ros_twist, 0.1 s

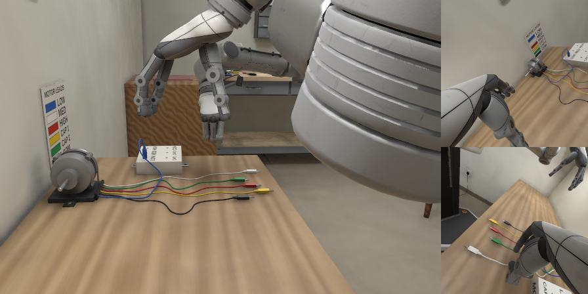R 609 -206 881, -7 -4 -100, -20 98 -3, 10, tips 17 32 122, 18 70 124, 6 46 79, -11 44 71. L 583 183 1056, 0 0 -100, -100 0 0, 104, tips 9 10 133, 25 -112 135, 6 -113 135, -11 -113 131. Camera 429 696 1157, 18 -94 -29, -98 -20 2

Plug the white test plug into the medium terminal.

right_twist: {linear: {x: -0.109, y: -0.023, z: -0.052}, angular: {x: -0.18, y: 0.69, z: 0.09}}
right_gripper: {position: 0.010}
right_thumb: {thumb_x: 0.000, thumb_y: 0.000, thumb_z: 0.000}
right_index: {index_x: 0.000, index_y: 0.000, index_z: 0.000}
right_middle: {middle_x: 0.000, middle_y: 0.000, middle_z: 0.000}
right_ring: {ring_x: 0.000, ring_y: 0.000, ring_z: 0.000}
left_twist: {linear: {x: 0.000, y: 0.000, z: 0.000}, angular: {x: 0.00, y: 0.00, z: 0.00}}
left_gripper: {position: 0.104}
left_thumb: {thumb_x: 0.000, thumb_y: 0.000, thumb_z: 0.000}
left_index: {index_x: 0.000, index_y: 0.000, index_z: 0.000}
left_middle: {middle_x: 0.000, middle_y: 0.000, middle_z: 0.000}
left_ring: {ring_x: 0.000, ring_y: 0.000, ring_z: 0.000}
